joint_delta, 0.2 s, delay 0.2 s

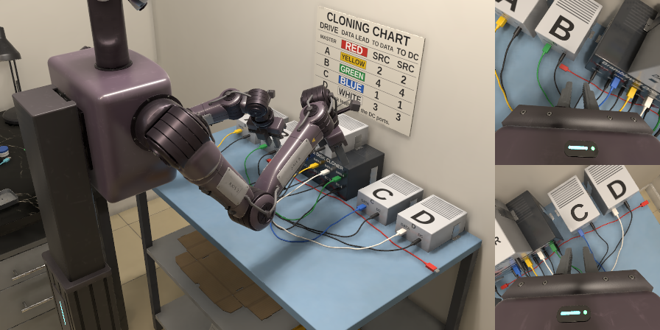R joints 32 2 -11 89 -34 -103 69, 626 -161 195, 38 -18 -91, -45 -89 -1, 21. L joints 27 11 -26 89 -25 -88 74, 618 136 121, 45 18 -87, 43 -90 4, 21. Torso joints 793. Base. Camera -398 -1091 995, 51 69 -52, 80 -60 -1

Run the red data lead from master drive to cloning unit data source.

R469579546522521488604503 L539537402452652466681503
